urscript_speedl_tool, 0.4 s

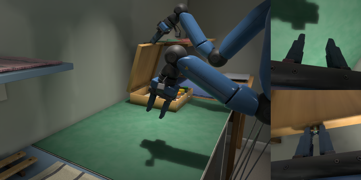R 110 61 1280, -60 71 36, -51 0 -86, 18. L 75 297 744, -27 95 16, -81 -31 49, 46. Base. Camera 426, 0 27 96, 100 1 0

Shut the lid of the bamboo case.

speedl(in_tool([0.052, 0.000, -0.029, 0.00, 0.00, 0.00]), a=5) # right
rq_move(218) # right
speedl(in_tool([0.000, 0.000, 0.000, 0.00, 0.00, 0.00]), a=5) # left
rq_move(130) # left
set_base([0.000, 0.000, 0.000])
